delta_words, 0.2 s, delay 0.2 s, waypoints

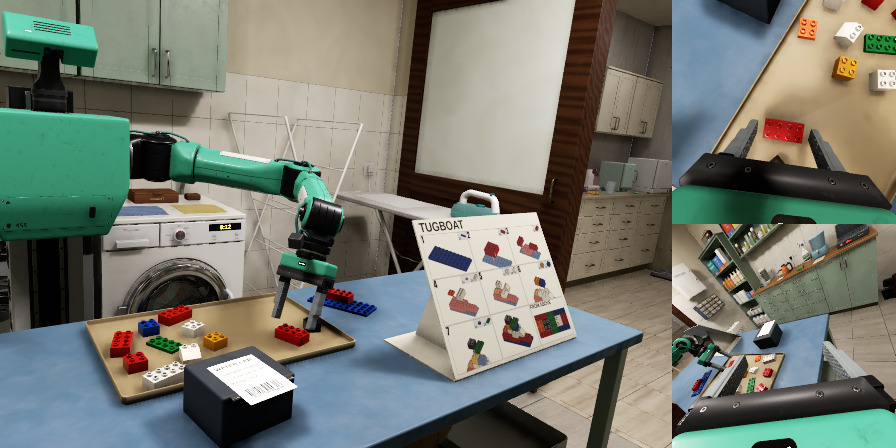R -545 203 677, 89 27 -37, -44 33 -83, 110. L -52 380 914, -19 93 -31, -84 1 54, 75. Base. Camera 431, 2 20 98, 100 -8 0

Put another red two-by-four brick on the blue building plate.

R right 0 tipaway 0 L left 1 down 22 away 1 tipaway 0 B501500500
